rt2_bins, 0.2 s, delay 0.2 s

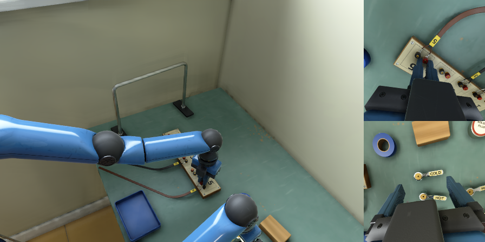R 597 -288 94, 29 -4 -96, -10 -100 1, 94. L 663 -52 36, 0 0 -100, -28 96 0, 11. Camera 210 -399 888, 49 52 -70, 76 -64 5

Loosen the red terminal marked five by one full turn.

0 128 128 128 128 128 128 0 126 131 128 128 128 216 255
